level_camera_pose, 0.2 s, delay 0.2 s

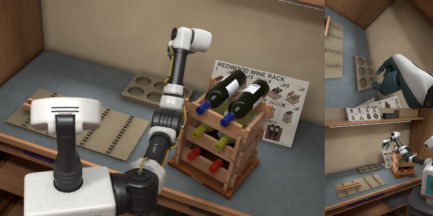R 137 878 1442, 6 96 26, -57 -18 80, 11, tips 15 28 124, 15 65 125, 6 44 74, -10 40 66, -22 39 60. Base. Camera 1262, 6 61 79, 100 -10 0
R534720611506596526443482580011t500500500i500500500m500500500r500500500l500500500 B500500500

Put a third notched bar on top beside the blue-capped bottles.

Rr500499500 B561591530
